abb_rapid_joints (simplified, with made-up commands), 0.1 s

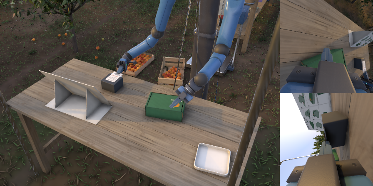R joints 67 7 47 92 -81 -35, 421 -450 78, 96 26 -6, -6 -1 -100, 0. L joints -3 13 78 35 -57 -8, 637 84 139, 54 -50 -68, -17 -85 50, 0. Torso joints 798. Base. Camera 1692 539 1120, -67 -43 -61, -52 86 -3
T_ROB_R: MoveAbsJ [66.7,7.3,47.0,91.8,-81.2,-35.3], v10, fine, tool0;
T_ROB_R: g_MoveTo 0.3;
T_ROB_L: MoveAbsJ [-2.6,13.3,78.3,34.7,-57.3,-8.2], v10, fine, tool0;
T_ROB_L: g_MoveTo 0.0;
Set_torso [798.3];
Set_base [0.0,0.0,0.0];

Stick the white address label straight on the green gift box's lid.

T_ROB_R: MoveAbsJ [66.5,3.2,58.1,90.4,-80.7,-28.4], v500, fine, tool0;
T_ROB_R: g_MoveTo 0.2;
T_ROB_L: MoveAbsJ [-3.3,14.2,78.7,32.7,-60.6,-11.4], v80, fine, tool0;
Set_base [0.0,0.1,0.0];
